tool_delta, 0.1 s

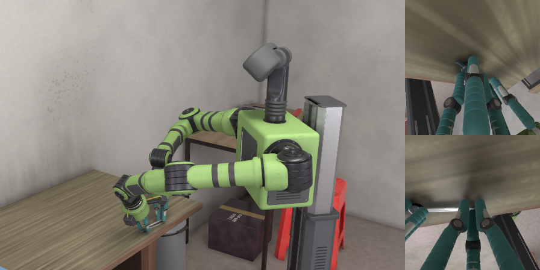R -128 821 1561, 1 100 2, 21 -2 98, 10. L -181 823 1495, 20 85 48, -66 -25 71, 22. Camera 1563, 1 31 95, 100 -3 0

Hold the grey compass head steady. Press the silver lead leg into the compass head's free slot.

R502500501501499500498 L502499504500500500496
